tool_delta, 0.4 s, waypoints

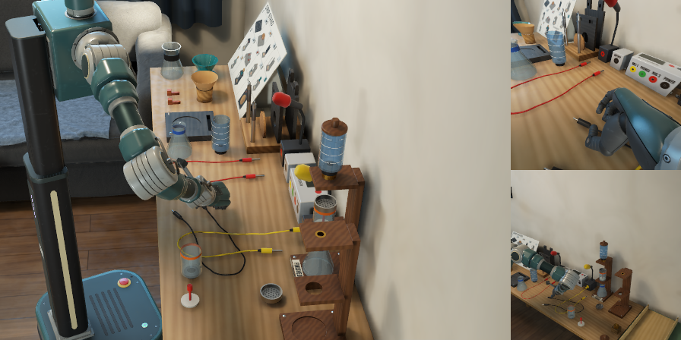R -92 1383 1705, -28 87 41, 79 -3 61, 13, tips 18 27 106, 17 67 108, 7 43 74, -10 40 66, -22 39 59. Base. Camera 2175, 2 59 80, 100 -4 0

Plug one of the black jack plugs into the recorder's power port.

R504497543495500510501t500499500i500500500m500500500r500501500l501500500 B500500500
